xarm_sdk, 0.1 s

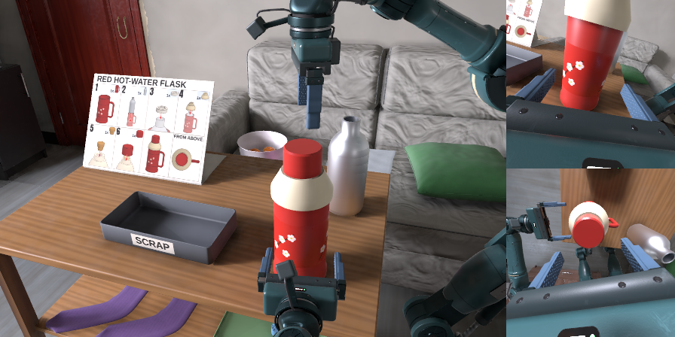R 518 -32 355, 0 -1 -100, 0 -100 1, 97. L 534 61 109, -18 -98 -6, -98 18 0, 110. Base. Camera 620 603 596, -1 -88 -48, -100 3 -4
right.set_servo_cartesian([518.3, -31.7, 355.3, 179.6, 0.1, 0.0])
right.set_gripper_position(750)
left.set_servo_cartesian([534.1, 61.5, 109.0, 175.8, -86.6, -96.4])
left.set_gripper_position(850)
base.move(0.0, 0.0, 0.0)

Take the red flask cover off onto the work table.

right.set_servo_cartesian([520.2, -31.1, 348.3, 180.1, 0.2, -2.0])
left.set_servo_cartesian([534.8, 53.2, 103.9, 179.9, -87.0, -100.5])
